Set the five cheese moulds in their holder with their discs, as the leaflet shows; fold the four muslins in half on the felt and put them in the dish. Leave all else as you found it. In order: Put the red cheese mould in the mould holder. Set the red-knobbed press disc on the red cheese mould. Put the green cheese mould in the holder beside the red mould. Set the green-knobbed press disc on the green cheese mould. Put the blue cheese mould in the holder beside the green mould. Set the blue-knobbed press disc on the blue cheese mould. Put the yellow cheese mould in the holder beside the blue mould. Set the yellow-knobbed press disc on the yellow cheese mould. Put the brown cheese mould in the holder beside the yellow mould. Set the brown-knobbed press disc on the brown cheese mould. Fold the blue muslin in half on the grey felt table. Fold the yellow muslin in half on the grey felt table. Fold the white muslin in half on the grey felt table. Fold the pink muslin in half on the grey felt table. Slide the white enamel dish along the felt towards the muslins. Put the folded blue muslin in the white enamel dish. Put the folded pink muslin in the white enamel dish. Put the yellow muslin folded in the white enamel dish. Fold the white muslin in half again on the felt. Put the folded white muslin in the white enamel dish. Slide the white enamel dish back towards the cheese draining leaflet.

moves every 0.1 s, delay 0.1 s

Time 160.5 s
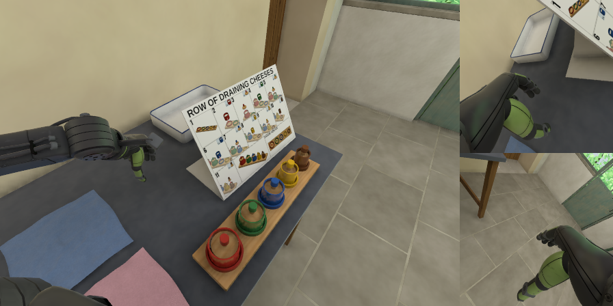C544 R646594219499600500531500595096t515488623i521606624m504606625r487607622l472604602e593592164 L442607348500600500503500400060t515491624i523416625m507416625r490460566l478461560e376551285 E518545

hold
hold
B499500502
B497501508
B495502516
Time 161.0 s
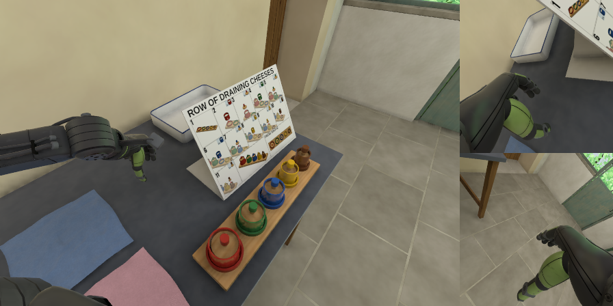C544 R645594219499600500531500595096t515488623i521606624m504606625r487607622l472604602e593592164 L442607348500600500503500400060t515491624i523416625m507416625r490460566l478461560e376551285 E518545

B492503525
B488505534
B485506542
B483506549
